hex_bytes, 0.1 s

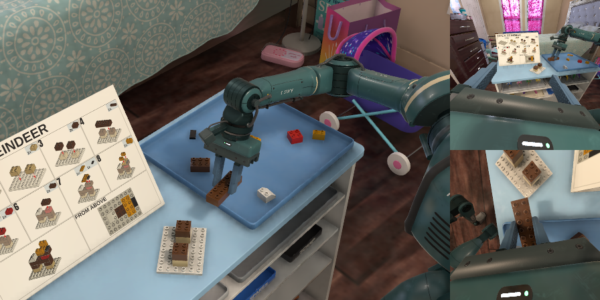R 16 937 985, -16 95 -25, -83 1 55, 30. L 127 773 447, -61 7 79, 77 24 58, 110. Base. Camera 1039, 1 65 76, 100 -2 0

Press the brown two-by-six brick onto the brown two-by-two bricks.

8FB84883E847803722FF1800800800800800800000800800800
